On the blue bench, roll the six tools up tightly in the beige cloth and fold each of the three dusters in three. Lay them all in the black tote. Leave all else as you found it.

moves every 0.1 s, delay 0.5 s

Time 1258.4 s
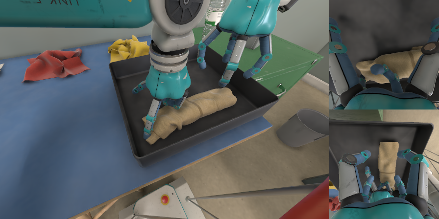C551 R534540309500600500465500406078t500454623i545500623m500545623r454500623e605482318 L501560298500600500551500586126t500597606i598500607m500417618r517500579e438495266 E474552

hold
Lm500508504
hold
Lm500508504
Lm500506503
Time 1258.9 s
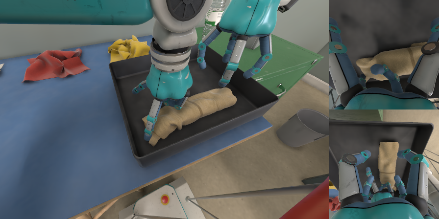C551 R534540309500600500465500406078t500454623i545500623m500545623r454500623e605482318 L502559297500600500552500586126t500597606i598500607m500417618r517500579e438494266 E474552

Lm500506502
Lm500504501
hold
Lm500503501
hold
hold
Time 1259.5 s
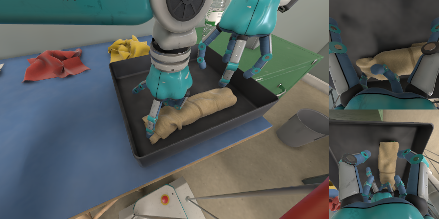C551 R534540309500600500465500406078t500454623i545500623m500545623r454500623e605482318 L502559297500600500551500586126t500597606i598500607m500426622r517500579e438494266 E474552

hold
L500498498m500501500
L501498497
L501499497m500501500
L502499496
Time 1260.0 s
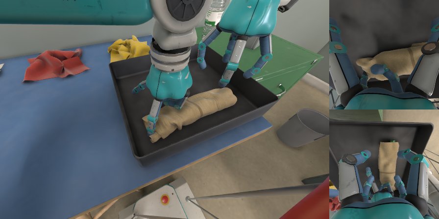C551 R534540309500600500465500406078t500454623i545500623m500545623r454500623e605482318 L502559297500600500552500586126t500597606i598500607m500429623r517500579e438494266 E474552

L501498496
L501498497
L501499498
hold
hold
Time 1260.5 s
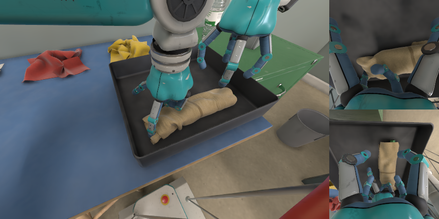C551 R534540309500600500465500406078t500454623i545500623m500545623r454500623e605482318 L502559295500600500551500586126t500597606i598500607m500430623r517500579e438495266 E474552

hold
Lm500503501
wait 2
Lm500502500
Lm500502500
Lm500502500
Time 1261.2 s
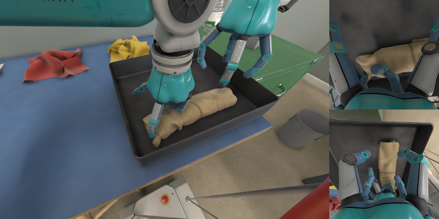C551 R534540309500600500465500406078t500454623i545500623m500545623r454500623e605482318 L502559295500600500552500586126t500597606i598500607m500431623r517500579e437495266 E474552

Lm500503500
hold
Lm500503500
Lm500503500
Lm500504500
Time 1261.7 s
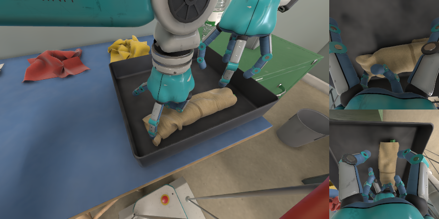C551 R534540309500600500465500406078t500454623i545500623m500545623r454500623e605482318 L502559295500600500552500586126t500597606i598500607m500434624r517500579e437495266 E474552

hold
Lm500504500
Lm500504500
hold
Lm500504500
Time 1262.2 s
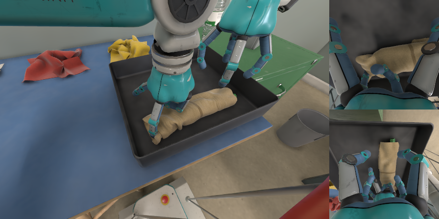C551 R534540309500600500465500406078t500454623i545500623m500545623r454500623e605482318 L502559295500600500552500586126t500597606i598500607m500437624r517500579e437495266 E474552

hold
Lm500504500
hold
Lm500502500
hold
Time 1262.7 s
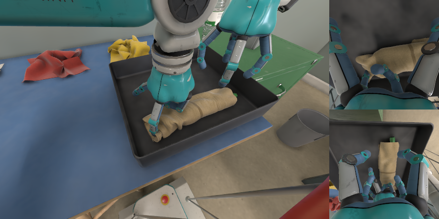C551 R534540309500600500465500406078t500454623i545500623m500545623r454500623e605482318 L502559295500600500552500586126t500597606i598500606m500442624r517500579e437495266 E474552

hold
hold
hold
hold
Lt500495505
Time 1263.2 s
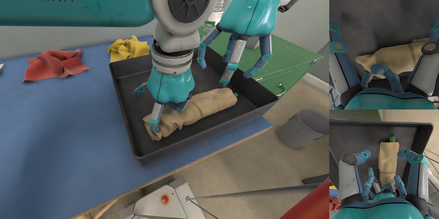C551 R534540309500600500465500406078t500454623i545500623m500545623r454500623e605482318 L502559295500600500552500586126t500597606i598500606m500445623r517500579e437495266 E474552

Lt500488510
Lt500488510
Lt500489508
Lt500490506
Lt500492505
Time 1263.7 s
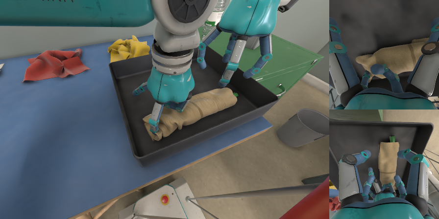C551 R534540309500600500465500406078t500454623i545500623m500545623r454500623e605482318 L502559295500600500551500586126t500597606i598500606m500445623r517500579e437495266 E474552

hold
hold
Lt500501500
hold
hold
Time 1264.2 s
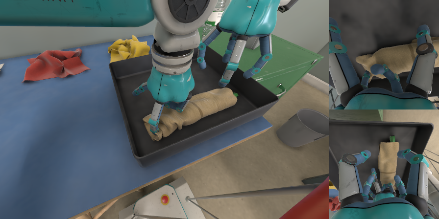C551 R534540309500600500465500406078t500454623i545500623m500545623r454500623e605482318 L502559295500600500551500586122t500581619i598500606m500445623r517500579e437495266 E474552

Rt500490500i509500500m500492500r492500500
Rt500497501i507500500m500496501r491500499
Rt500498501i507500500m500496502r492500500
Rt500499502i505500501m500491499r494500500
Rt500498501i504500500
Rt500496500i504500500m500491498r496500500
Rt500495500i504500500m500491498r496500500
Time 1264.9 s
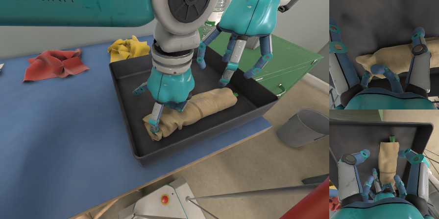C551 R534540309500600500465500406080t500448624i551500623m500541623r449500623e605482318 L502559295500600500552500586121t500579621i598500606m500445623r517500579e437495266 E474552

Rm500491497
Ri503500500m500491497r497500500
Rt500497500i503500500m500491497r497500500
Rt500497500m500492496r497500500
Ri503500500m500492496
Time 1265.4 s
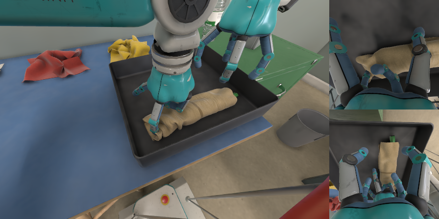C551 R534540309500600500465500406072t500445625i558500624m500530622r441500623e605482318 L502559295500600500551500586121t500579621i598500606m500445623r517500579e437495266 E474552

R500499500501499500500t500497500m500492496
R500501501501498500500t500497500i503500500m500492496
R499503502500496500500t500497500m500492495
R498506505500494500500t500497500i503500500m500493495
R498508507500492500500t500497500m500493495
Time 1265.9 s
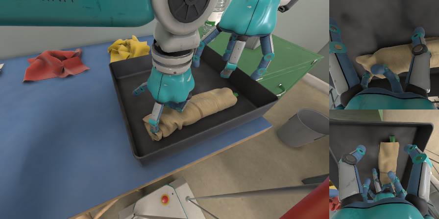C551 R534540309500600500465500406065t500441625i561500624m500518617r438500623e605482318 L502559295500600500551500586121t500579621i598500606m500445623r517500579e437495266 E474552

R498507507500492500500t500497500i503500500m500493495
R498506506500493500500t500496500m500493495
R498505504500494500500t500496499i503500500m500494494
R499503503500496500500t500495499i503500500m500494494
R500500501500498500500t500495498i503500499m500494494
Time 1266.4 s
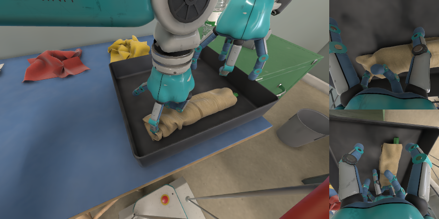C551 R533543312500600500474500404059t500436625i565500624m500508610r437500623e605483318 L502559295500600500551500586121t500579621i598500606m500445623r517500579e437495266 E474552

R500499500t500496499i503500499m500494494
Rt500496499i503500499m500495494
Rt500497499m500495494
Rt500497499i502500500m500495494
Ri502500499m500496493
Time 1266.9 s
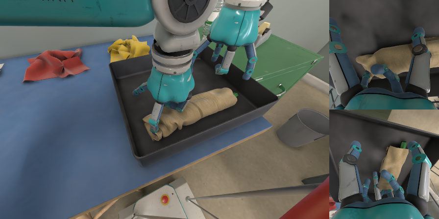C551 R533546314500600500483500401056t500429624i569500623m500498602r437500623e604484319 L502559295500600500552500586121t500579621i598500606m500445623r517500579e437495266 E474552

Ri502500499m500496493
Ri502500499m500496493
Ri501500500m500497493
Rm500497493
Ri501500500m500497494
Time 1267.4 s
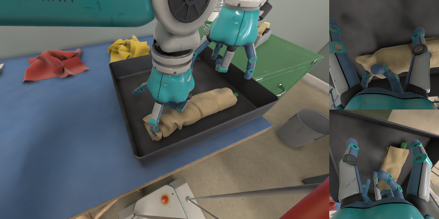C551 R532546314500600500483500401054t500424622i573500622m500491594r437500623e604484319 L502559295500600500551500586121t500579621i598500606m500445623r517500579e437495266 E474552

Rm500497496
Ri501500500m500497496
Rt500501500m500497497r505500500
Rt500502500r508500501
Rt500503501r508500501
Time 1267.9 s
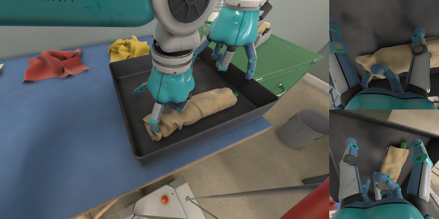C551 R532546314500600500483500401049t500424622i575500622m500486583r437500623e604484319 L502559295500600500552500586121t500579621i598500606m500445623r517500579e437495266 E474552

Rr507500501
Rr505500500
hold
Rr503500499
hold
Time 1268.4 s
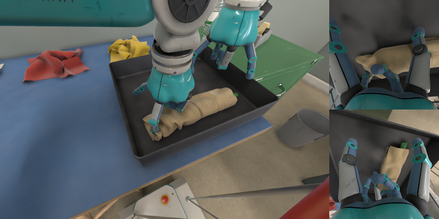C551 R532546314500600500483500401044t500426623i576500622m500483580r444500624e604484319 L502559295500600500551500586121t500579621i598500606m500445623r517500579e437495266 E474552

Rt500498499
Rt500497499r501500500
Rt500497499
hold
hold
R501501499
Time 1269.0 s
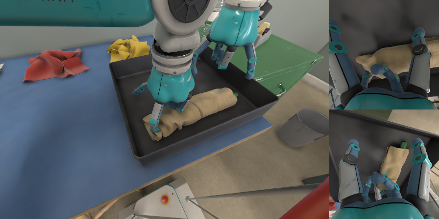C551 R532546314500600500483500401045t500424622i576500622m500483579r450500623e604484319 L502559295500600500551500586121t500579621i598500606m500445623r517500579e437495266 E474552

R501505500
R502508500
R502510500
R502511499
R501511499
R500511500
R500511500
R501510499
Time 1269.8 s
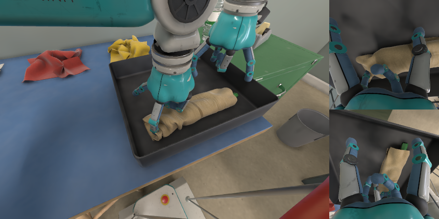C551 R533550314500600500483500401046t500424622i576500622m500483579r451500623e604486318 L502559295500600500551500586121t500579621i598500606m500445623r517500579e437495266 E474552

R500509499
R500507500
R500504500
R500501499
hold
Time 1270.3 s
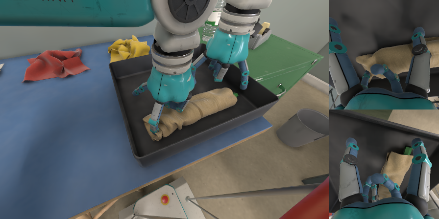C551 R533556314500600500483500401046t500424622i576500622m500483579r451500623e604490317 L502559295500600500551500586121t500579621i598500606m500445623r517500579e437495266 E474552

hold
hold
hold
hold
hold
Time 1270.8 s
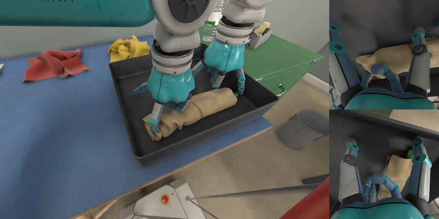C551 R533559314500600500483500401046t500424622i576500622m500483579r451500623e604491316 L502559295500600500551500586121t500579621i598500606m500445623r517500579e437495266 E474552

R500499499
R499499499
R498499498
R497499498
R496499498
R496499498
R497499498
R497499498 Lm500502500
R497499498i497500501 Lm500504500
R497499498i495500502
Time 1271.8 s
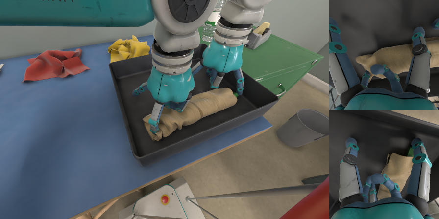C551 R532559314500600500483500401046t500424622i576500622m500483579r451500623e602492317 L502559295500600500552500586121t500579621i598500606m500445623r517500579e437495266 E474552

R497498498i493500503 Lm500506500
R498498498i491500504 Lm500507500
Lm500509501
R499499498i491500504 Lm500510501
Ri491500504
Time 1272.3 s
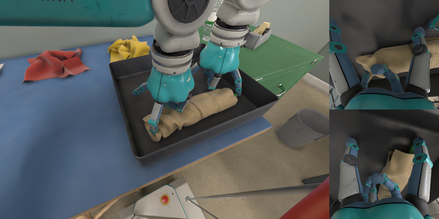C551 R530559313500600500483500401046t500424622i578500621m500483579r451500623e601493317 L502559295500600500552500586122t500579621i598500606m500443623r517500579e437495266 E474552

Ri496500502 Lm500504500
Ri502500499 Lm500497500
Ri506500498 Lm500492499
Lm500491499
R501499498i503500498 Lm500496500
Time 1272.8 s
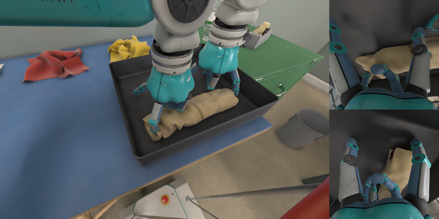C551 R530559313500600500483500401046t500424622i571500624m500483579r451500623e600493317 L502559295500600500552500586115t500579621i598500606m500450624r517500579e437495266 E474552

R502499496i501500499 Lm500500501
R502498496 Lm500502500
R502498497
hold
hold
